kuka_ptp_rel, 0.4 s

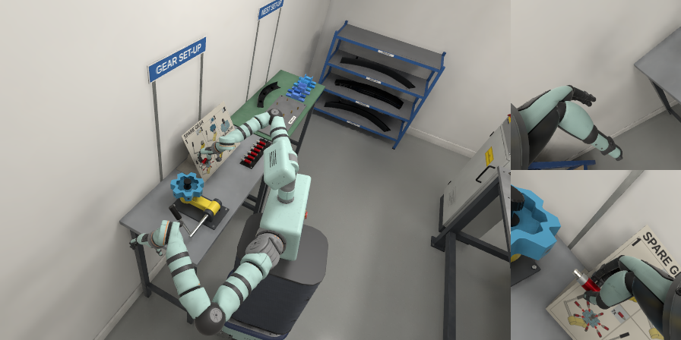R joints 98 90 -93 127 -143 68 -119, 497 -282 143, 7 1 -100, 99 -10 7, 12, tips 13 28 104, 18 53 105, 3 53 105. L joints 54 91 -22 119 108 -95 73, 478 333 245, 0 0 -100, -100 0 0, 81, tips 13 10 103, 18 -89 104, 3 -89 105. Torso joints 229. Base. Camera 98 860 1301, 8 -72 -69, -96 -25 15

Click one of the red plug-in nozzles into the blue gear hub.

R: PTP_REL {A1 -1.14, A2 -6.98, A3 0.61, A4 -1.91, A5 -2.54, A6 -0.80, A7 1.21}
R: GRIP(0.0)
L: PTP_REL {A1 -0.05, A2 0.12, A3 0.07, A4 0.13, A5 0.04, A6 0.06, A7 0.05}
